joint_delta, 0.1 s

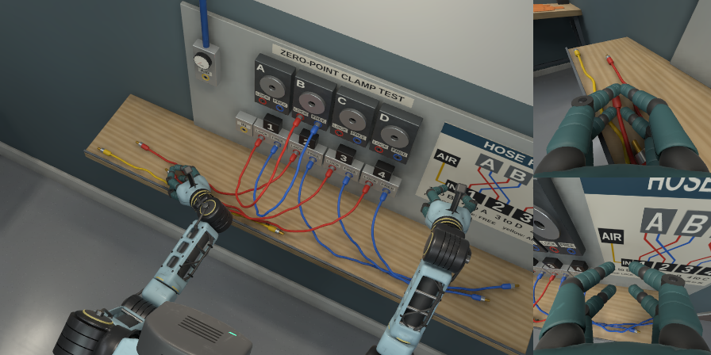R joints 53 8 2 95 14 -91 85, 674 -264 325, 84 11 -53, 13 -99 0, 17, tips 19 -17 131, 19 17 131, -19 17 131, -19 -17 131. L joints 24 3 -6 75 -55 -71 161, 617 390 28, 48 78 -41, 85 -52 0, 0, tips 19 4 133, 19 -8 133, -19 -15 132, -19 5 131. Torso joints 710. Base. Camera -153 -215 1559, 48 22 -85, 44 -90 2

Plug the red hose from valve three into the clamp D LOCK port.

R501500500498500501500501i500500500m500500500r500500500 L500501500496500503504500t500490496i500513494m500511496r500492496 B500500500
